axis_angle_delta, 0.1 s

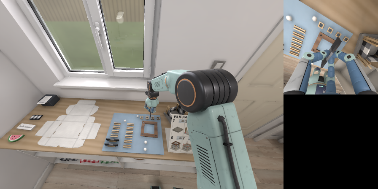R 517 171 183, 1 1 -100, -3 -100 -1, 0, tips 0 -11 145, 4 5 144, -5 5 144. Base. Camera 54 215 790, 73 5 -69, 6 -100 0

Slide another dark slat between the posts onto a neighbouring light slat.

position: 0.7 -3.4 0.3; rotation: 0.00 0.00 -1.00 9.0; gripper: 4.8; thumb: 0.0 3.4 -2.7; index: -3.6 -2.3 -4.4; middle: 3.6 -2.3 -4.2
base: 0.0 0.0 0.0
